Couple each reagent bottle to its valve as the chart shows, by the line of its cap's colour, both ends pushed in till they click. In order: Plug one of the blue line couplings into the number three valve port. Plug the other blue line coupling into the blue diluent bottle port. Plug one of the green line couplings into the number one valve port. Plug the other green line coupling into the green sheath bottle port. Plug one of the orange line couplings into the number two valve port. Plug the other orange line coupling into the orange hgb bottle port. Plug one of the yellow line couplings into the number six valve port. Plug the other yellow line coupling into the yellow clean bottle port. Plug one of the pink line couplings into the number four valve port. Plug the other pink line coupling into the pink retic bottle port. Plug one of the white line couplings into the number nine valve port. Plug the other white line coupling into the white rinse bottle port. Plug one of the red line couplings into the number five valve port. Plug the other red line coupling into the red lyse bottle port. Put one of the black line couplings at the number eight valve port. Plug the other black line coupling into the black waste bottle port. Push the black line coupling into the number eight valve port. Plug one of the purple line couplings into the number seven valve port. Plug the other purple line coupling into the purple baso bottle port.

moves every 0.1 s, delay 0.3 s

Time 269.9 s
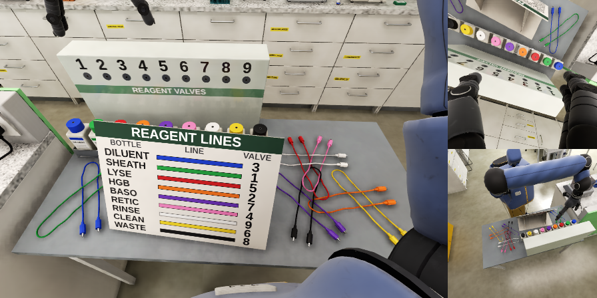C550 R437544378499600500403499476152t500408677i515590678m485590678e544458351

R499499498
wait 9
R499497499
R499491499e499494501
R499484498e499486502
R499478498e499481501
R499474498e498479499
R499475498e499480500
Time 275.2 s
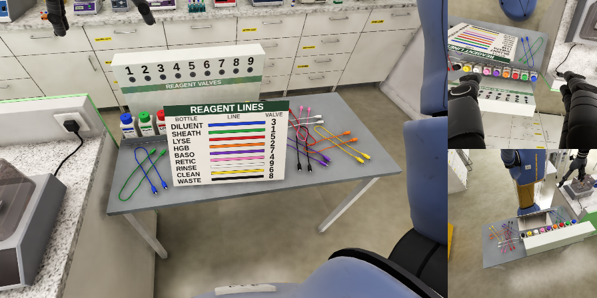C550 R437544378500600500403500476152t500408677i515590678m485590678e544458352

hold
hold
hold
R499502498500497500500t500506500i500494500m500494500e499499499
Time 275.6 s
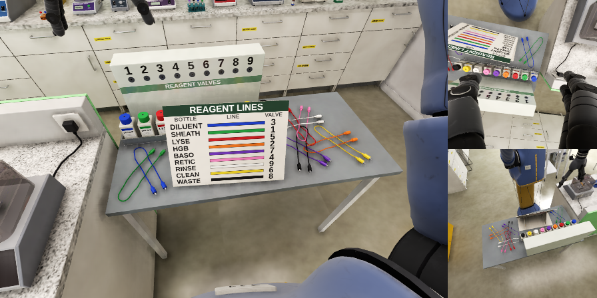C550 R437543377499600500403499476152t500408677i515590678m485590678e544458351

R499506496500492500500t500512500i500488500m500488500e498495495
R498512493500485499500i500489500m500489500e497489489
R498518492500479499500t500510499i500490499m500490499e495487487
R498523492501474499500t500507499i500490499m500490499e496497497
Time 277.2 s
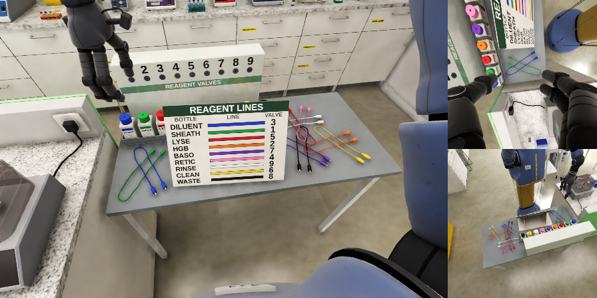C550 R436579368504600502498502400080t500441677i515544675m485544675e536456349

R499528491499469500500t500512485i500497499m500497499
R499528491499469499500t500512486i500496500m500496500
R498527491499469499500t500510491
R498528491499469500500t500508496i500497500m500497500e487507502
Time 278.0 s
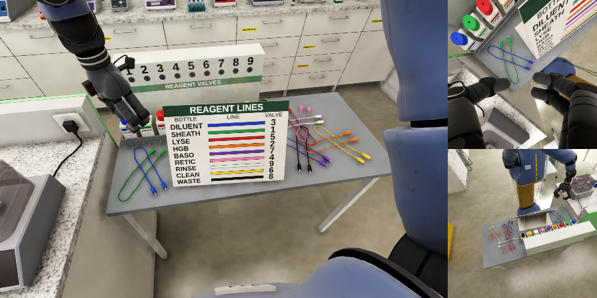C550 R435605361504600503582498443035t500469658i515526660m485526660e526461350

R499528491498469500500e485510503
R498528491498469500500e484509502
R498528491499469500500e484510502
R499528490499468501500e484511503
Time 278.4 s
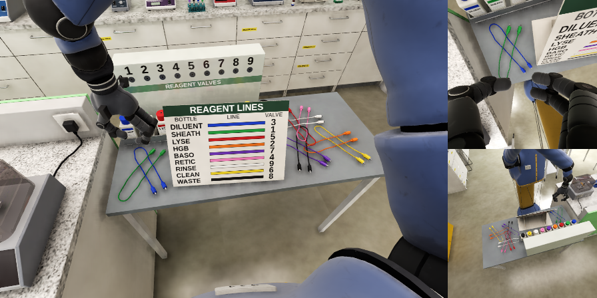C550 R434618358503600503599497489032t500471659i515525660m485525660e520464351

R499528490499468501500e491519512
R499528491499469501500e495527519
R499529492499470501500e493525515
R499529492499471501500e491525513
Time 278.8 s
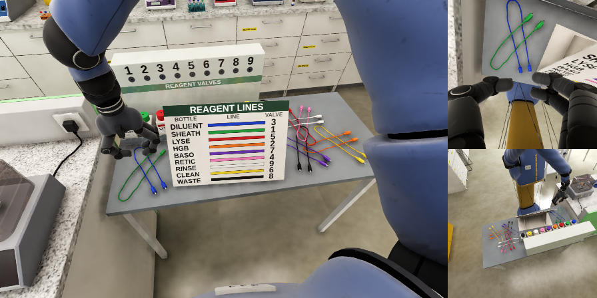C550 R434633354502600502590498543030t500473658i515525660m485525660e511470353

R498529492499475500500e496532519
R498530494500482500500e498537522
R499531497500490501500
R500529498500495500500
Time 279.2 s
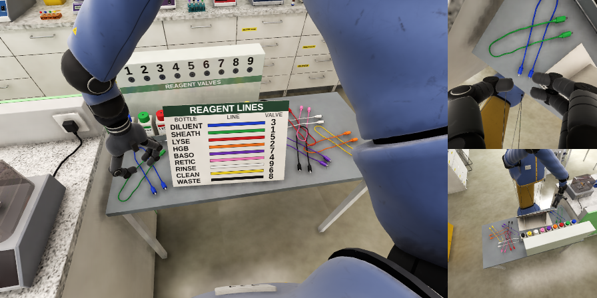C550 R433645351500600501566499575030t500473658i515525660m485525660e508478357

R500524498e497528513
R499516498e503528515
R500510499e505521512
R500504499e504511507
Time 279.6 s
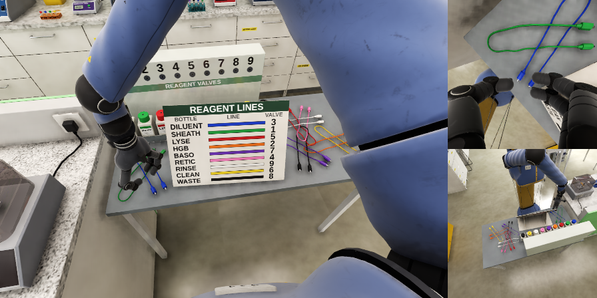C550 R433659349500600500550500587030t500473658i515525660m485525660e506492364

Re502505503
hold
hold
R499499499
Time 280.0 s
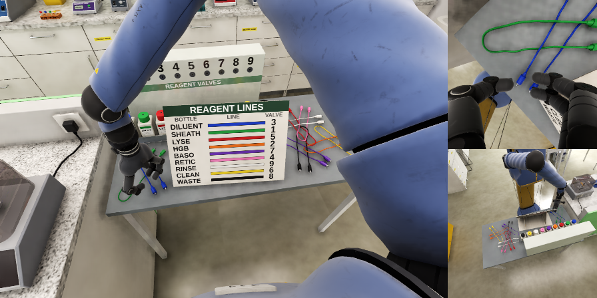C550 R433664349500600500550500587030t500473658i515525660m485525660e507500369

hold
R499499498
R498498498
hold
hold
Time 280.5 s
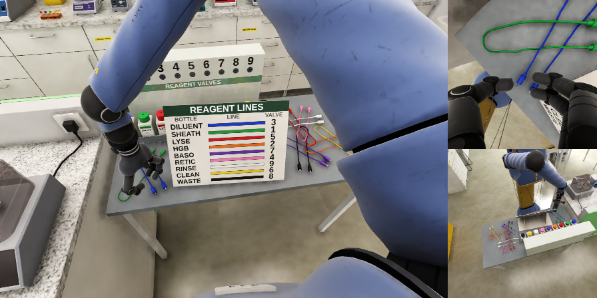C550 R433664349500600500550500587030t500473658i515525660m485525660e507500369

hold
R500502498
R500506497
R499512496500500501500
R499516496
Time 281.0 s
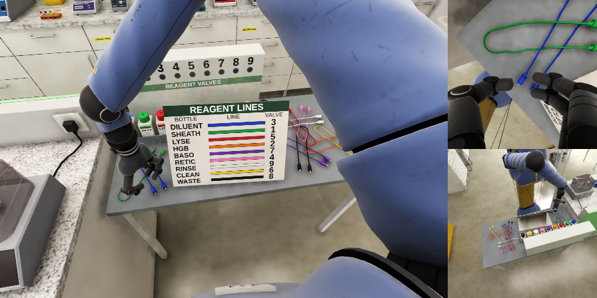C550 R433664349500600500550500587030t500473658i515525660m485525660e507500369

R500517496
R500515497
R498512496
R497508495e500517506
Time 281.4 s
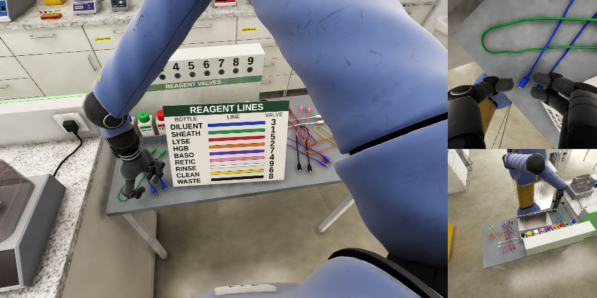C550 R433669348500600500550500587030t500473658i515525660m485525660e506505370

R496504494e503518507
R495501493e503515506
R494499493
R494499492
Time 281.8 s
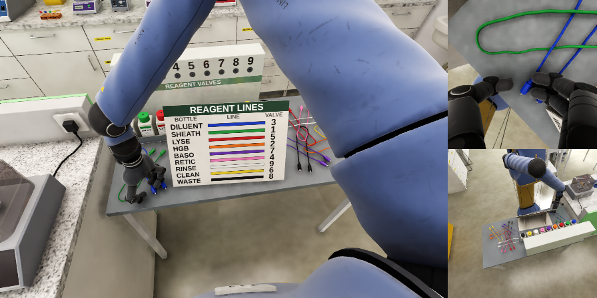C550 R432675347500600500550500587030t500473658i515525660m485525660e505511372

R494500491
R495500492
R496502494
R497503496
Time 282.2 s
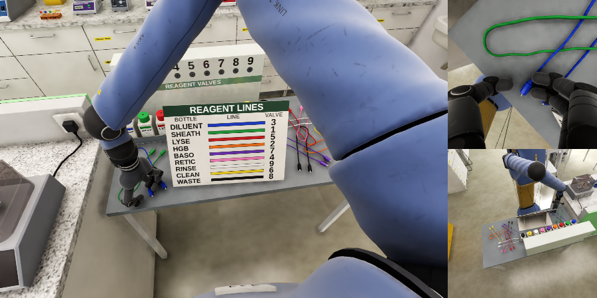C550 R430676343499600500550500587030t500473658i515525660m485525660e503515372

R498503497
R499503498i500501500
hold
Ri500501501
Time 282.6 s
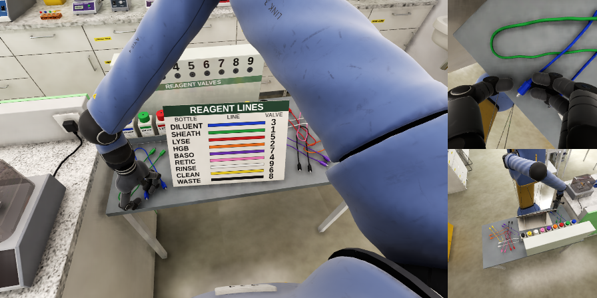C550 R428676342500600500550500587030t500473658i515525660m485525660e502515372

Ri500501502
hold
Ri500501503
R500501499499504500500
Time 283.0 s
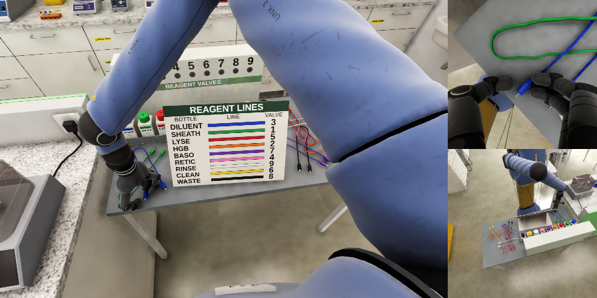C550 R428677342499600500550500587030t500473658i515526658m485525660e501516372

R501501500499508500500
R502501502500512500500i500501503
R503500502500517499500
R503500502499519499500i500504504
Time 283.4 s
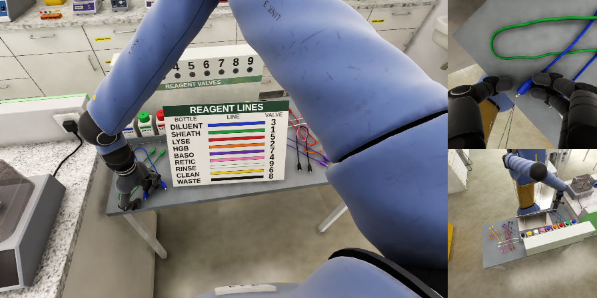C550 R428677342499600500552500585029t500473658i515525659m485525660e502516373

R503500503499518500500i500505504
R503501503500515500500
R502501501500511500500i500506504
R501500500500506500500i500507504
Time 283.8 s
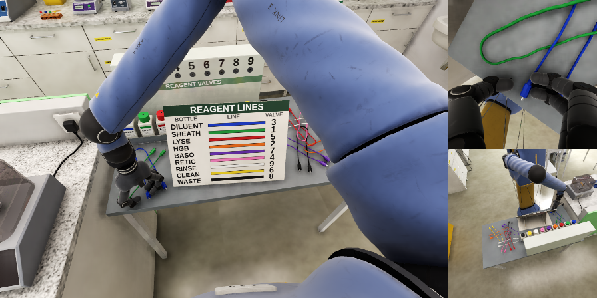C550 R429677343500600500570500571028t500473658i515523659m485525660e505519374

Ri500508504
hold
Ri500508503
Ri500508503
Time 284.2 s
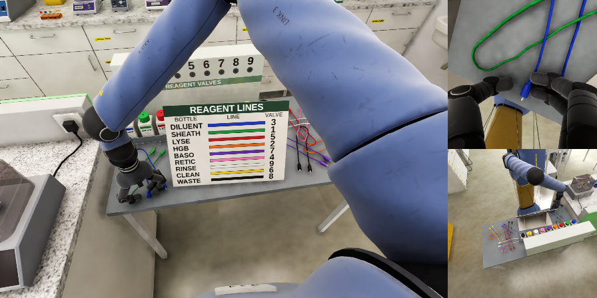C550 R430677344499600500581500558028t500473658i515523660m485525660e507521376

R501501500500502500500i500508503
R503501500500503500500i500508503
R506500501500504500500
R507500502499506500500
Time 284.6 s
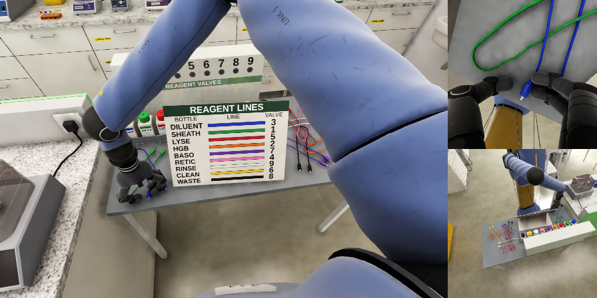C550 R430677344500600500581500558029t500473658i515525660m485525660e507521376

R506500502499506500500
R505500501500504500500
R503500500500503500500i500505503e501499500
Ri500504503
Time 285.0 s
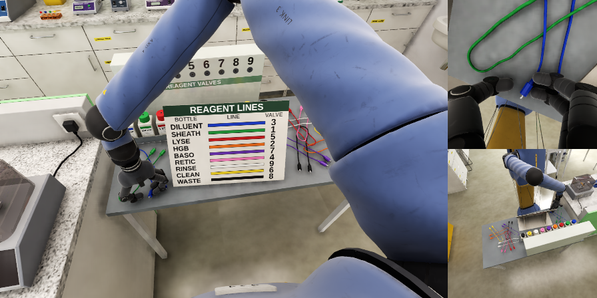C550 R432676345499600500586501552030t500473658i515527660m485525660e510521377

hold
R500501499
Ri500503502
R500500499500499500500t500504500i500495500
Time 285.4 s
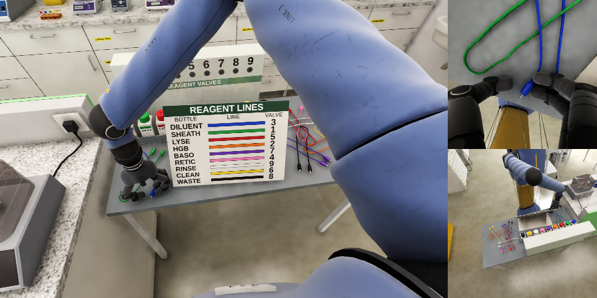C550 R433676345500600500587500549031t500473658i515528661m485526660e510520377

R500500500500497500500i500494500
R500500500500497500500
Rt500503501i500494500
Ri500495500
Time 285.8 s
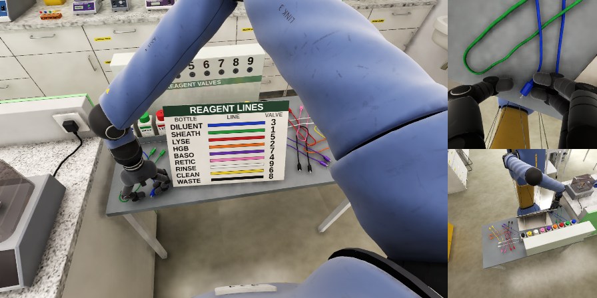C550 R433676345500600500587500550030t500474658i515527661m485526660e510520377

Rt500502500i500495500
Rt500503500i500495500
Rt500503500i500495501
Rt500503500i500495500
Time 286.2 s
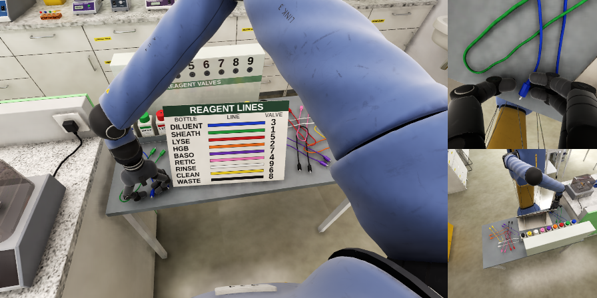C550 R433676345500600500586500552021t500478659i515519660m485525660e510520377

Rt500503500i500495500
Rt500503500i500495500
Rt500503500i500495501
Rt500503500i500495501
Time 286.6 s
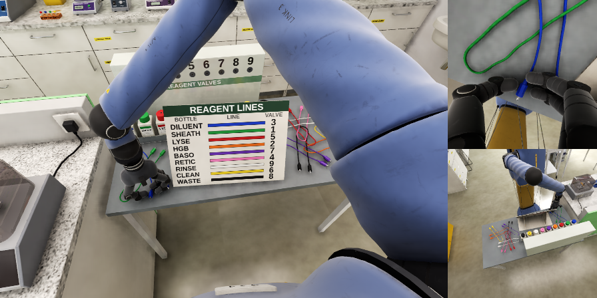C550 R433676345500600500586500552016t500481659i515514660m485525660e510520377

Rt500499499i500495500
Ri500494500
Rt500500499i500499499m500499499
Rt500504498i500499498m500497498
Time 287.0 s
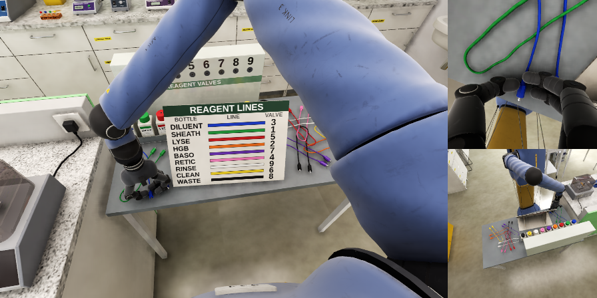C550 R433676345500600500586500552010t500484659i515509660m485525660e510520377

Rt500504499m500497499
R500499499i500499499
R500497499
R499494499t500501500i500499500m500499500
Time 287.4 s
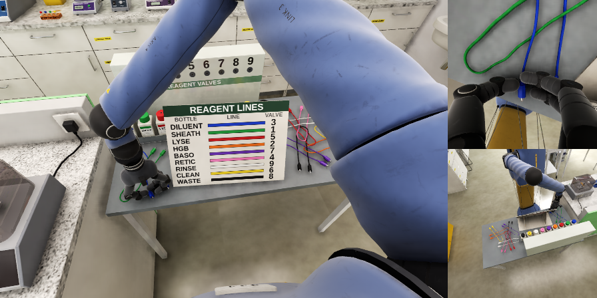C550 R433676345500600500586500552009t500484658i515506660m485525659e510520377

R499491499t500502499i500498500m500498500
R500489499t500502499
R500489498t500500501i500499501m500499501
R500491498t500503502i500499501m500496501
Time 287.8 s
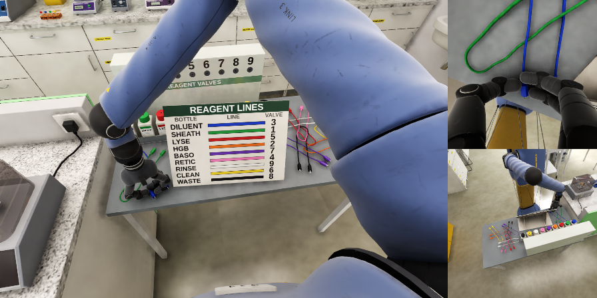C550 R433675345500600500586500552004t500487657i515505659m485522659e511518376

R499493499i500503501
R499496499t500504501m500495501
R500498499m500495500
Rm500495500
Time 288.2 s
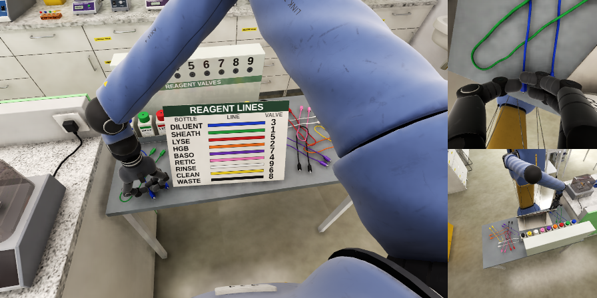C550 R433671345499600500586500552000t500489658i515504660m485520660e512516376

Rm500495500
R499499499m500495500
Rt500490500i500510500m500503500
R499498499t500482500i500515500m500513500
